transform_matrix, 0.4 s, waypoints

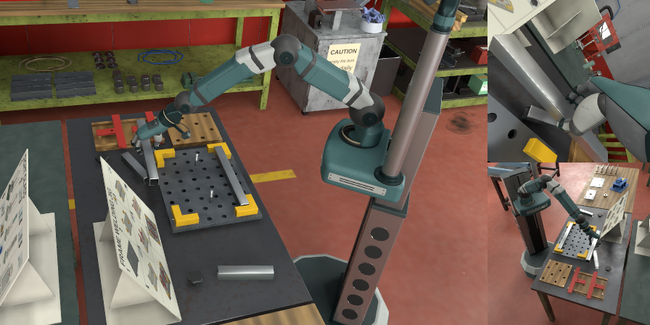R 727 241 129, 18 -17 -97, 80 60 5, 24, tips 15 27 124, 23 67 125, 6 66 125. Base. Camera 43 1482 1196, 21 -76 -61, -94 -34 10
matrix: -0.573 0.799 0.184 0.727 0.781 0.600 -0.171 0.241 -0.247 0.046 -0.968 0.129; gripper: 0.024; thumb: 0.015 0.027 0.124; index: 0.023 0.067 0.125; middle: 0.006 0.066 0.125
base: 0.000 0.000 0.000

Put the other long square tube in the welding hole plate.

matrix: -0.577 0.797 0.179 0.726 0.780 0.603 -0.168 0.240 -0.242 0.043 -0.969 0.131; gripper: 0.009; thumb: 0.017 0.055 0.114; index: 0.022 0.054 0.121; middle: 0.006 0.053 0.120
base: -0.109 0.002 -0.034
